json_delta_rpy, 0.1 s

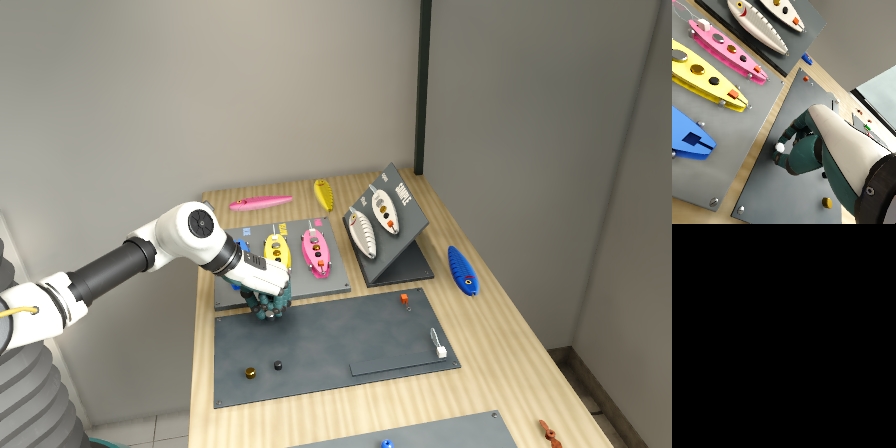R 371 -456 16, 0 0 -100, 70 -71 0, 5, tips 15 32 125, 16 60 126, 6 44 71, -10 40 62, -21 39 56. Base. Camera -148 -978 646, 69 49 -53, 56 -83 -4

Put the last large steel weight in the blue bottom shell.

{"arm": {"position": {"x": 0.0, "y": 0.0, "z": 7.0}, "grip": 0.00, "index": {"index_x": 0.8, "index_y": -1.9, "index_z": 0.4}, "middle": {"middle_x": 0.0, "middle_y": 0.1, "middle_z": -1.5}, "ring": {"ring_x": 0.1, "ring_y": -0.1, "ring_z": -1.5}}}
